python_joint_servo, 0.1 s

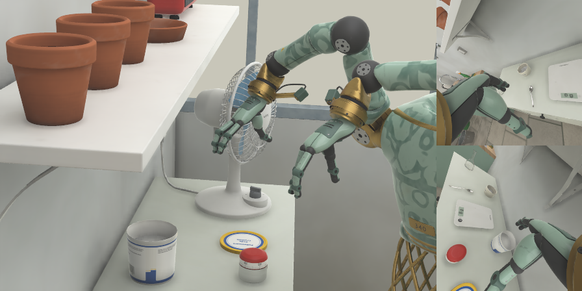R joints 152 -9 -77 127 -105 68 67, 284 -356 1081, 0 -1 -100, 100 0 0, 81, tips 13 -31 89, 18 110 90, 3 110 91. L joints 143 1 69 87 108 71 -100, 399 -39 1132, 0 0 -100, -100 0 0, 81, tips 13 10 103, 18 -89 104, 3 -89 105. Torso joints 710. Camera 1239 725 1566, -60 -73 -31, -78 62 3
right.servo_j([2.654, -0.158, -1.339, 2.216, -1.833, 1.189, 1.175])
right.gripper.move(0.081)
right.move_thumb(0.013, -0.031, 0.089)
right.move_index(0.018, 0.110, 0.090)
right.move_middle(0.003, 0.110, 0.091)
left.servo_j([2.498, 0.021, 1.198, 1.525, 1.884, 1.233, -1.743])
left.gripper.move(0.081)
left.move_thumb(0.013, 0.010, 0.103)
left.move_index(0.018, -0.089, 0.104)
left.move_middle(0.003, -0.089, 0.105)
torso.move(0.710)

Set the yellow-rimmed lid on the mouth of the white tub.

right.servo_j([2.630, -0.012, -1.314, 2.303, -1.713, 1.096, 0.910])
right.move_thumb(0.012, -0.031, 0.089)
left.servo_j([2.498, 0.019, 1.198, 1.523, 1.884, 1.234, -1.743])
